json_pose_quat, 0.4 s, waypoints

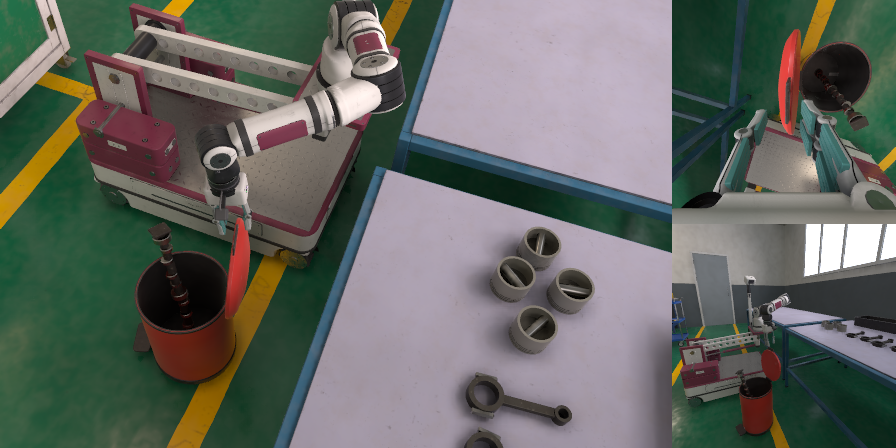R 304 -577 663, 10 4 -99, -94 -32 -10, 43. Camera 698 -1299 1807, -13 57 -81, 94 34 9
{"arm": {"position": [0.304, -0.577, 0.663], "rotation": [0.043, -0.811, 0.583, -0.029], "gripper": 0.043}}

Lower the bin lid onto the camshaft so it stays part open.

{"arm": {"position": [0.291, -0.582, 0.624], "rotation": [0.035, -0.808, 0.586, -0.044], "gripper": 0.032}}
